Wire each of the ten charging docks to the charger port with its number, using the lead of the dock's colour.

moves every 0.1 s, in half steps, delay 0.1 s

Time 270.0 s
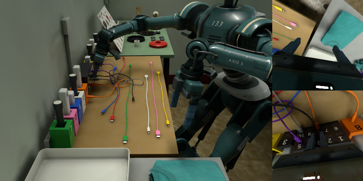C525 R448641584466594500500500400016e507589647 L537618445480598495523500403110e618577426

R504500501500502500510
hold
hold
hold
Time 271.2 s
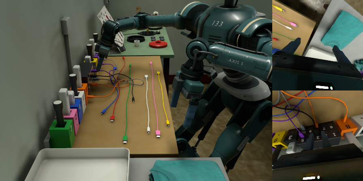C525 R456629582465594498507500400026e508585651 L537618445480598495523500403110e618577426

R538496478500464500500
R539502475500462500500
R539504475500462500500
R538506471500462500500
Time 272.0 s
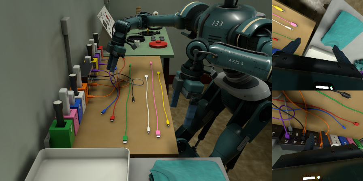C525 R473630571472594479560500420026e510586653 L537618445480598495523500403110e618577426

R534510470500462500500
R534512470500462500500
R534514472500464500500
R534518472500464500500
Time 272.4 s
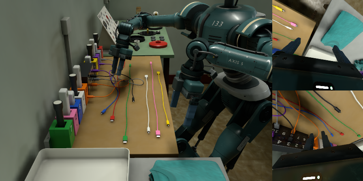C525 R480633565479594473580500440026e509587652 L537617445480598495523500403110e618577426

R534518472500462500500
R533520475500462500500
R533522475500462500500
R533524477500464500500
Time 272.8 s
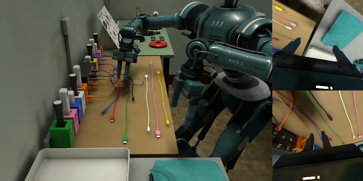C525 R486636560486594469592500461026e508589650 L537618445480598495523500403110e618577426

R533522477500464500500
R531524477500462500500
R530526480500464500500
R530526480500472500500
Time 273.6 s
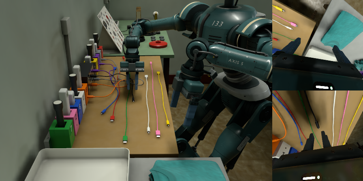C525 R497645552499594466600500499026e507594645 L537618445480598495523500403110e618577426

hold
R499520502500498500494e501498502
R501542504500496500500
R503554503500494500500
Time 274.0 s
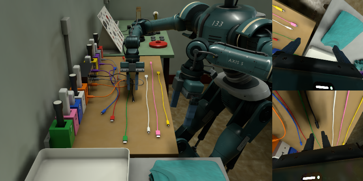C525 R497648552500594466600500501020e507594646 L537618445480598495523500403110e618577426

R502554501500494500500
R500544500
R500532500
R500518500
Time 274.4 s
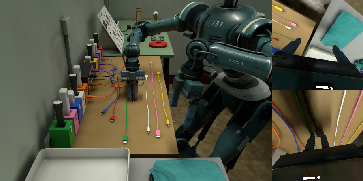C525 R498658553501594466600500504020e508598645 L537618445480598495523500403110e618577426

hold
hold
R500506500500500500480
hold
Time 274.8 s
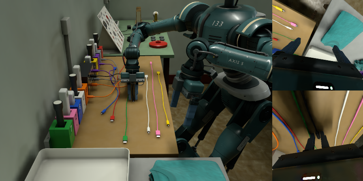C525 R498659553502594465600500505013e508598645 L537617446480598495523500403110e618577426

hold
hold
R496502501
R496480501
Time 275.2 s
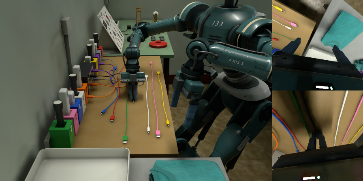C525 R498659553501594465600500504011e508598645 L537618445480598495523500403110e618577426

R496454501501502502500
R499424502500510500500
R498408507500518500500
R495400512500526500500
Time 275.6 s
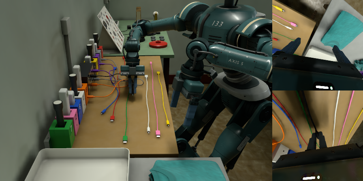C525 R497642554497594465600501495011e507593647 L537618445480598495523500403110e618577426

R492400517499534498500
R490404525499538498500e502454516
R486410535500540500500
R480420549500540500500
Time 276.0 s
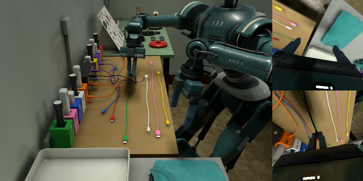C525 R495624559489594467596501471011e508584651 L537617445480598495523500403110e618577426

R474434565501538498500
R467450577499538498500
R460466585500538500500
R458482590500538500500
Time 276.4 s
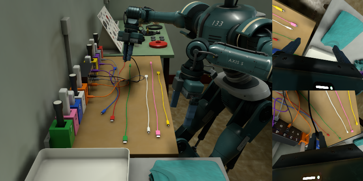C525 R488613574481594471584500445011e515579661 L537618445480598495523500403110e618577426

R456492592500540500500
R454500593500540500500
R454508593502538499500
R453518589502538499500
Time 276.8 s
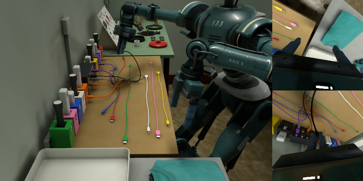C525 R479613593474594478565500424011e526578671 L537618445480598495523500403110e619577426

R452526585501540502500
R450542577500540500500
R449556567500538500500
R450570554500538500500
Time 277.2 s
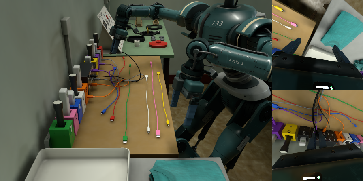C525 R467623611468594487537500407011e532578676 L537618445480598495523500403110e619577426

R453576541501540502500
R455584524500540500500
R458586513500538500500e470516479
R462584506500534500500
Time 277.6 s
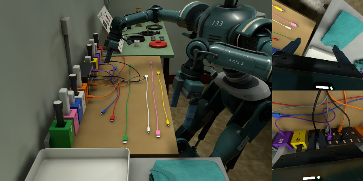C525 R459639616467594496513500401011e529582673 L537618445480598495523500403110e619577426

R468574502501528502500
R477560500500516500500
R484542500
R492522500
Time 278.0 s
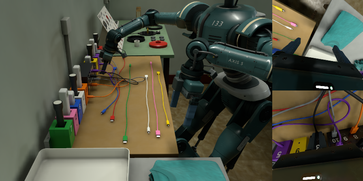C525 R454652617466594500499500400011e524585669 L537618445480598495523500403110e618577426

hold
hold
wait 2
R494500508
R490500515
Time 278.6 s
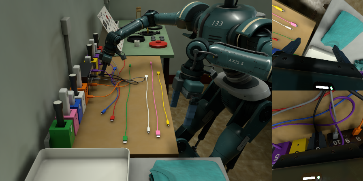C525 R453653617466594500500500400011e524586669 L537618445480598495523500403110e618577426

R487502514
R487500507
R488500501
R487500499
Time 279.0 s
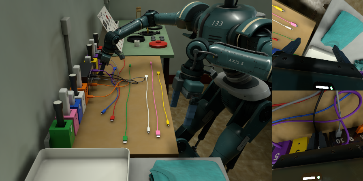C525 R450653619466594500500500400011e523586669 L537618445480598495523500403110e618577426

R485500498
R481498499501500502500
hold
R485500500
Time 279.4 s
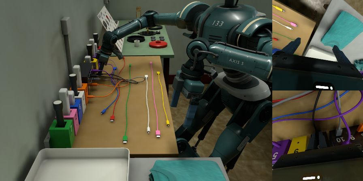C525 R449653619467595501500501400011e522586667 L537617445480598495523500403110e618577426

hold
hold
R477500500
R471500499
R473500499
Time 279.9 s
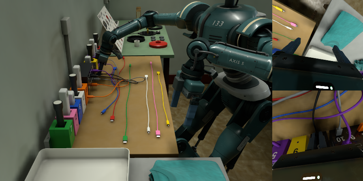C525 R448653619468595501500501400011e521587666 L537617445480598495523500403110e618577426

hold
R479500499
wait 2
R487500499
R496500499
R499500498
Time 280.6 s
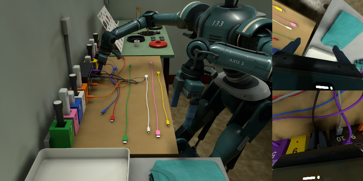C525 R448653619467594501500501400011e522587667 L537618445480598495523500403110e618577426

R502500499
hold
R503500497
hold
hold
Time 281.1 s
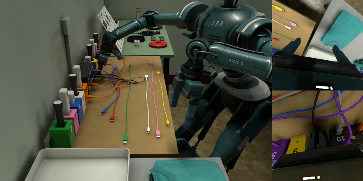C525 R448653619465594501500500400011e522587667 L537618445480598495523500403110e618577426

R504500499500500500515 L500500500500500500460
L500500500500500500460
L500500500500500500460
L500500500500500500460
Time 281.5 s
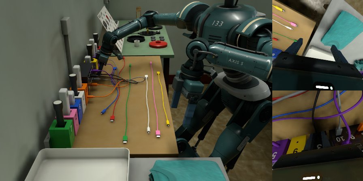C525 R448653619465594501499500400026e522586668 L537617445480598495523500403088e618577426

L500500500500500500460
L500500500500500500465
hold
hold
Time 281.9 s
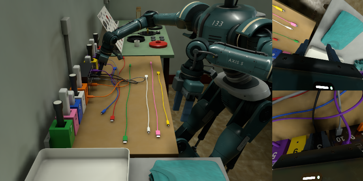C525 R448653619465594501500500400026e522587668 L537617446480598495523500403052e618577426

hold
hold
R506484500 L491506504500496500500
R516460500 L477514514501488502500
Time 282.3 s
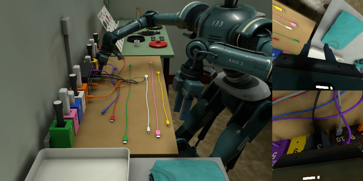C525 R449652619465594501500500400026e523586668 L536618446480598495524500403044e618577426

R529432499499498498500 L464520522501480502500
R541412498499492498500 L459522523499470502500
R553408490501484496500 L459524523499464504500
R564418475500472492500 L461524523499462504500
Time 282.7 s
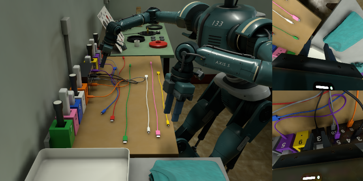C525 R459633617467594498508500400026e528581673 L527623451479597490546500411044e608579427

R573432456501464489500 L459522523497464505500
R578444442503462489500 L459522523497464503500
R579454438503462489500 L461524523499462502500
R572462437503460489500 L461524523499462502500
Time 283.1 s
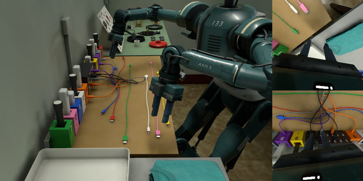C525 R473622607475596492531501405026e528579673 L520627455481597483566500424044e596582429

R562472446504464491500 L461522523497462505500
R550480456502472493500e480490487 L461522523497464503500
R532486471501484496500 L461524523497464503500
R513494486501492498500 L461524525497464503500
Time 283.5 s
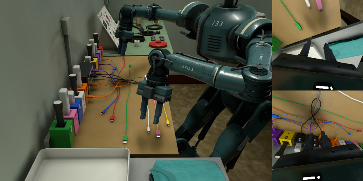C525 R484617598481598490550501413026e525578671 L510633461485596476585500448044e583585434

L461524525497462503500
L461522525497462503500
L461524525497464503500e446508537
R500500500 L461524525498464501500e445506541
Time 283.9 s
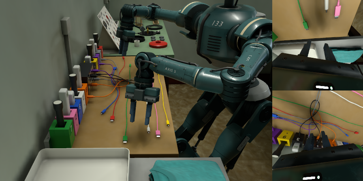C525 R484617598482598490551501414026e524578670 L502638466491595470596500473044e571588441

L461524525496464501500
L461526525496462501500
L463524524496468501500
L466522521498474501500
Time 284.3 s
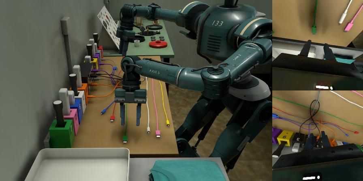C525 R484617598482598490551501414026e525578670 L494643471500594466600500498044e560590451

L475516515498484501500
L487508507
hold
hold
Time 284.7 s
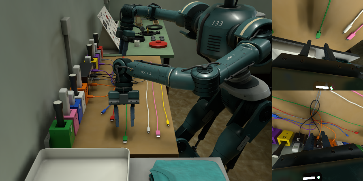C525 R484617598482598490551501414026e525578670 L491645473501594466600500503044e557591456

L499520498501502502482
L499542498500504500500
L499556498500504500500
L498554499500504500500
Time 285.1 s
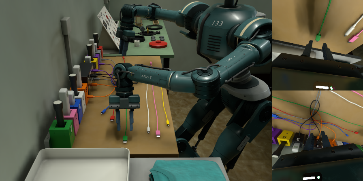C525 R484617598482598490551501414026e525578670 L491652472500594466600500501026e557595456

L500546500
L500532500e502506501
L500516500
L500504500
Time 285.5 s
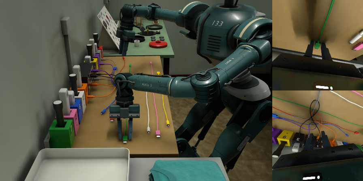C525 R484617598482598490551501414026e525578670 L491659472500594466600500500026e557597457

R500500500
hold
hold
L500506500
L500508500
L500510500
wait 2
L500510500502500501474
hold
L500510500500500500500
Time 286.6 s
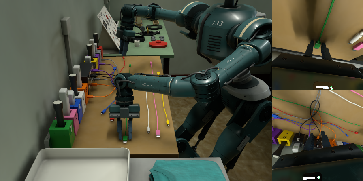C525 R484617598482598490551501414026e525578670 L492659472500594466600500500023e558597457

hold
hold
hold
L498494501
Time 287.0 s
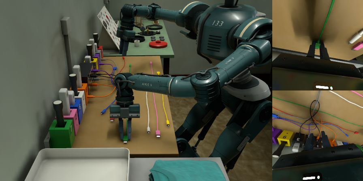C525 R484617598482598490551501414026e525578670 L492659472500594466600499500016e557597457

L498468501
L498432499
L500404500
L502398499
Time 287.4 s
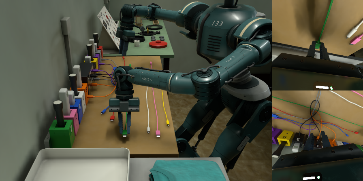C525 R484617598482598490551501414026e525578670 L491647472500594466600500500016e557592455

L502404499e499450490
L500420500
L500436500
L500460500e499474498
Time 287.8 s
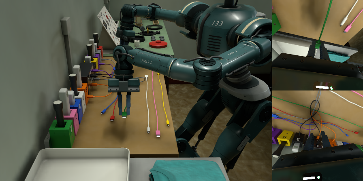C525 R484617598482598490551501414026e525578670 L491628472500594466600500500016e557583454

L500482500e501482498
hold
hold
hold
B500498497
